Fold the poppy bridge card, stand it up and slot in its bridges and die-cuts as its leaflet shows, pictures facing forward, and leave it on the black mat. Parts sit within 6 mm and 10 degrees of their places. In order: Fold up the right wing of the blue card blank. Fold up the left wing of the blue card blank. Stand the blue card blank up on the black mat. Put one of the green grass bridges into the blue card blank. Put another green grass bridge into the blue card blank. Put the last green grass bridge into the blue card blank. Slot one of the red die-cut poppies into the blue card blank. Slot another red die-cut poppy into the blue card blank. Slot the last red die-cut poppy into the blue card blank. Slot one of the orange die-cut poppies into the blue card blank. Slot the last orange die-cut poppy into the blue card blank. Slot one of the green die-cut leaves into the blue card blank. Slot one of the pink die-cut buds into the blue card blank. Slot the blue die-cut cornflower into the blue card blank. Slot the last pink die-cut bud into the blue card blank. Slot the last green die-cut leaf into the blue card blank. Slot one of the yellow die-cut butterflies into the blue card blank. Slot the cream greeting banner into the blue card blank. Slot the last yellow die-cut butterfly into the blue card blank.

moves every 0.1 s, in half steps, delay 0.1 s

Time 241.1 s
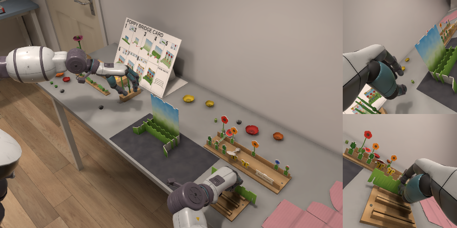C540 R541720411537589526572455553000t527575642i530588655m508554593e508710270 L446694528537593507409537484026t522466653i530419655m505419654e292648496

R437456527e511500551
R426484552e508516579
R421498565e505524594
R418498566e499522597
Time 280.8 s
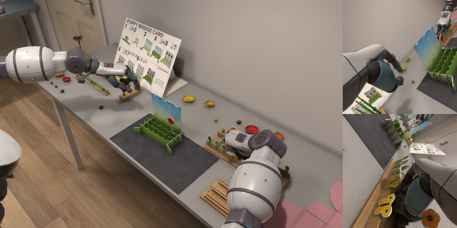C540 R558728464520587545426483565002t524540633i527571636m509556580e515694330 L446694528537593507409537484000t524440649i530404655m508446593e292648496

R492492494
R495488496
R500476500
R499460502499500502500
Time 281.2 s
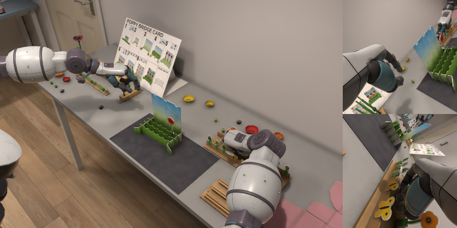C540 R557726463520587545426483565002t525541633i527571635m509556580e515694329 L446694528537593507409537484000t524440649i530404655m508446593e292648496

R499448502
R499442502e509468502
R500442500e508466499
R500448500
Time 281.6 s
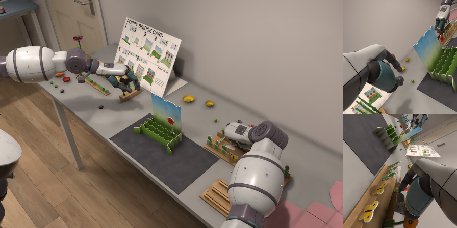C540 R557716464519587545426483565002t525541633i527571635m509556580e517689329 L446694528537593507409537484000t524440649i530404655m508446593e292648496

R500464500
R500484500
hold
hold
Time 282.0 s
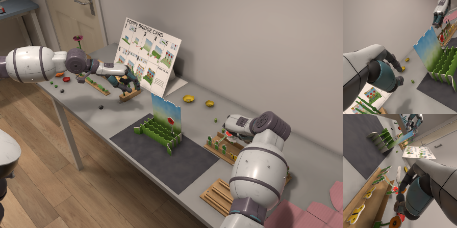C540 R557708463519587545426483565002t525541633i527571635m509556580e518685329 L446694528537593507409537484000t524440649i530404655m508446593e292648496

hold
R474484501495510514500 L517480478500502503500
R448468503487522530500 L535460456501506506500
R432458504484528541500 L549444442502506507500
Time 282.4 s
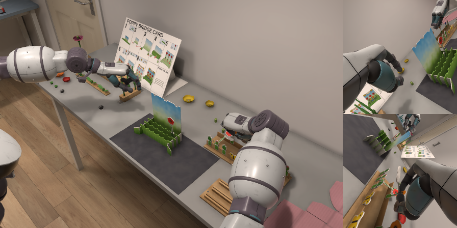C540 R553706464515590541431480569002t525541633i527571635m509556580e518685329 L449691525536593506408536485000t524441649i530404655m508446593e293649496

R424456501482532547500e507486488 L555436434502506507500
R422454501481534548500e508482483 L557432431503508510500
R422454501481534551500e506484485 L559432429503508510500
R420456500481534551500 L560432427503508510500
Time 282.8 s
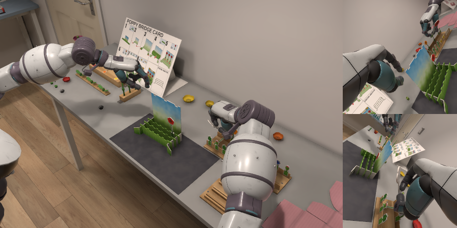C540 R535696464492596528460471587002t525541633i527571635m509556580e519681327 L460677511530595506405531491000t524441649i530404655m508446593e308668503

R421454498481534551500 L560432427503508510500
R421454498483532550500 L559432429503508510500e633518523
R421456498483532550500 L559432429503508510500e632496517
R420458497481534551500 L557432428503508510500
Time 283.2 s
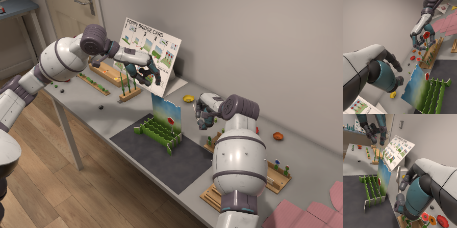C540 R517686464462590521494475597002t525541633i527571635m509556580e520679323 L472663496524597507403524497000t524441649i530404655m508446593e336678509

R420458497481534551500 L557432428503506510500
R420458497483534550500e507486478 L559432429503506510500
R422460497482532547500 L559432429503508510500
R438468496486526539500 L557434428504508508500
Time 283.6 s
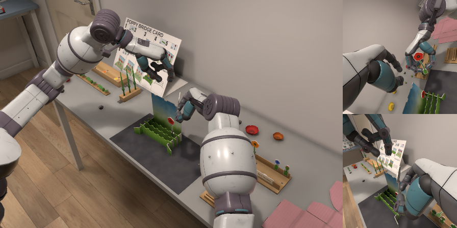C540 R498676464437574522526493596002t525541633i527571635m509556580e522676319 L484648480517598507401517502000t524441649i530404655m508446593e365673509

R457478498490518527500 L550444427502506507500
R478490499495510514500 L526484432501504506500
L502522444
R499500502500500503500 L493524470
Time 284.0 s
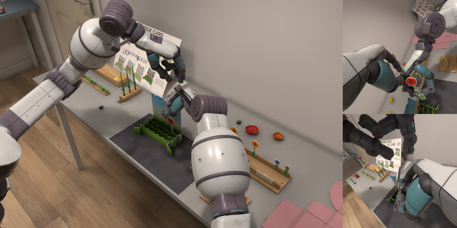C540 R490672463428564526537504593002t525541633i527571635m509556580e522674317 L492640464512599508401512506000t524441649i530404655m508446593e387665505

L494510491
R499500502500500500500
hold
L502500501500504500500
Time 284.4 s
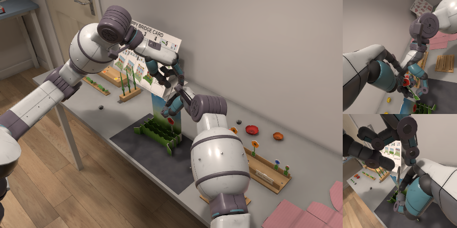C540 R489672464428564526537504593002t525541633i527571635m509556580e522675317 L491643462513599508401512506000t524441649i530404655m508446593e387667505

L497502508497514500500
L493508512494520501500
L490520513494514501500e472516507
R500500500 L490530507497506500500
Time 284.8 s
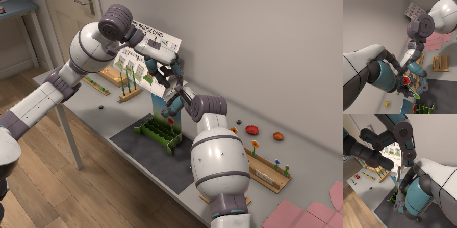C540 R489672464428564526537504593002t525541633i527571635m509556580e522675317 L491644464513599504402512516000t524441649i530404655m508446593e385668506

L488530503
L489530502
L494518501
L499506502
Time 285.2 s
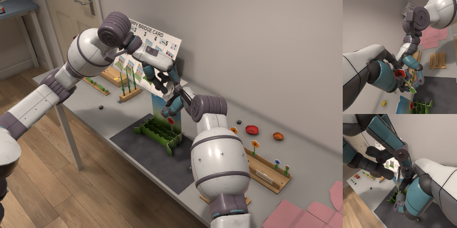C540 R489671463428564526537504593002t525541633i527571635m509556580e522675317 L488650464513599504402512517000t524441649i530404655m508446593e379672507

hold
hold
Lt502492496i500504500
Li500502500
Lt502492496i500502500
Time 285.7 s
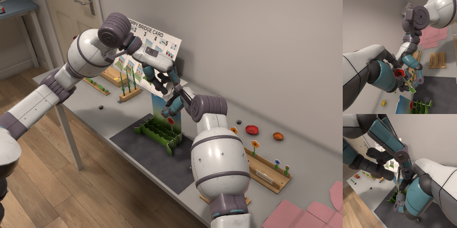C540 R489671463428564526537504593002t525541633i527571635m509556580e522675317 L488651464513599504402512517000t524439648i530405655m508446593e379672507

Lt502492496i500502501
Lt502492496
Lt502493496i501503500
Lt501494497i500504500
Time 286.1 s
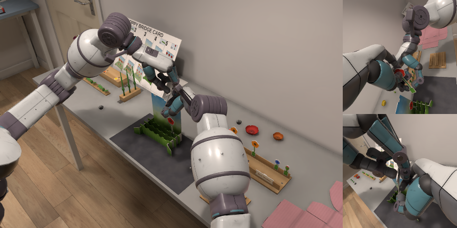C540 R489672463428564526537504593002t525541633i527571635m509556580e522675317 L488651464513599504402512517000t527428643i530408656m508446593e379672507

Lt501495497i500504499
Li500504499
hold
Lt500496499
hold
Rt501503499m500500499 Lt499497499
Rt500501500i500499500
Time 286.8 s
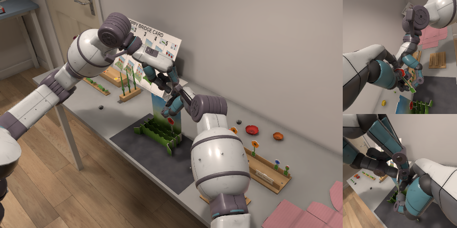C540 R489671463428564526537504593002t525541633i527571635m509556580e522675317 L488651465513599504402512517000t528425642i531410655m508446593e379672507

Rt500499500i500501500m500500501
Rm500500501
Rt500499500i500501500
Rt500498500i500501500
Rt500496500i499504500
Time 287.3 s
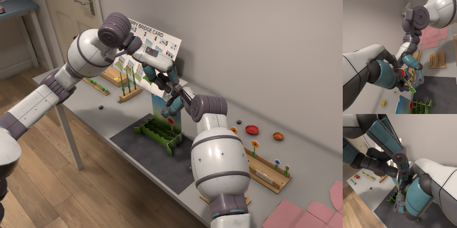C540 R489672463428564526537504593003t525540633i527572636m509556580e522675317 L488651464513599504402512517000t527425642i531410655m508446593e379672507

Rt500493500i499509499m500499504
Rt500491502i499511500m500499507
Rt500494501i499509500m500500507
Rt500498500m500500507
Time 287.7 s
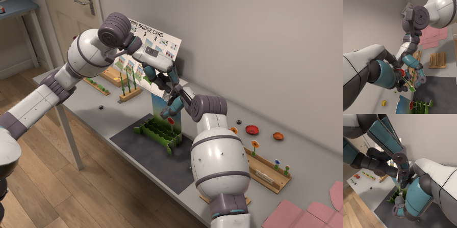C540 R489672463428564526537504593016t524532634i526582635m509555585e522675317 L488651464513599504402512517000t527425642i531410655m508446593e379672507

Rt500501499m500500506
hold
hold
Rm499500501
hold
